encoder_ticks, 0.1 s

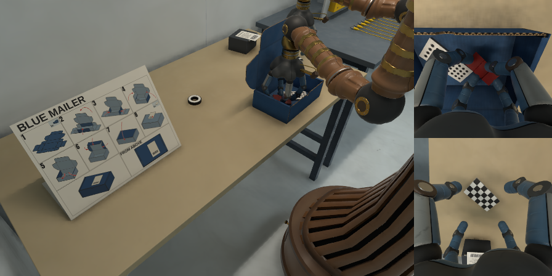R joints 40 22 -46 83 16 -98 -58, 662 -302 82, 0 0 -100, 42 91 0, 120, tips 0 -70 179, 70 0 179, 0 69 179, -70 0 179. L joints -36 -3 11 102 1 -100 -17, 476 54 47, -1 0 -100, -74 68 1, 22, tips 0 18 176, 41 1 178, 1 -23 176, -42 1 177. Torso joints 554. Base. Camera -42 963 748, 53 -51 -68, -69 -72 -1
2499,2293,1522,2997,2225,930,1384,120,0,-70,179,70,0,179,0,69,179,-70,0,179,1633,2019,2170,3208,2055,914,1859,22,0,18,176,41,1,178,1,-23,176,-42,1,177,554,0,0,2048

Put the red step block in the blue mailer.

2499,2293,1522,2997,2225,930,1384,120,0,-69,179,69,0,179,0,69,179,-70,0,179,1635,2016,2168,3184,2055,946,1859,6,0,8,170,22,2,170,0,-6,167,-22,-1,169,555,0,0,2048
